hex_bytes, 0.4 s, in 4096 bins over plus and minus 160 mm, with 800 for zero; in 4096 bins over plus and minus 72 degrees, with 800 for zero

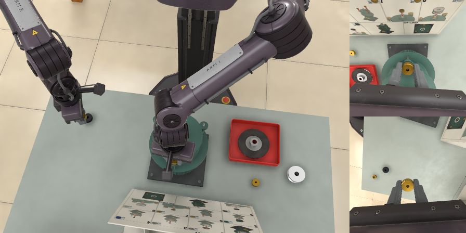R -293 896 425, 0 100 0, 19 0 -98, 24. L -18 948 306, 0 100 0, -97 0 25, 24. Base. Camera 1178, -2 90 43, 100 2 0

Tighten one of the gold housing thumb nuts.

800800800800800800E308028048017FE801D50E15800800800
